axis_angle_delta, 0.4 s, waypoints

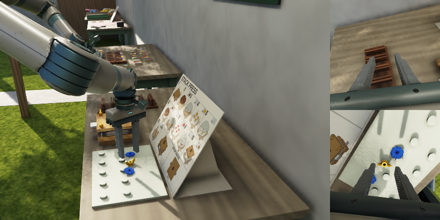R 515 -188 62, 0 0 -100, -89 -46 0, 49. L 540 356 184, 76 -7 -64, -9 -100 -1, 50. Base. Camera 451 -1146 596, 19 91 -37, 98 -21 -2

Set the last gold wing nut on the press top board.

right position: 0.1 0.0 -3.1; rotation: -0.09 -0.11 0.99 1.6; gripper: 5.0
left position: 0.0 0.0 0.0
base: 0.0 0.0 0.0
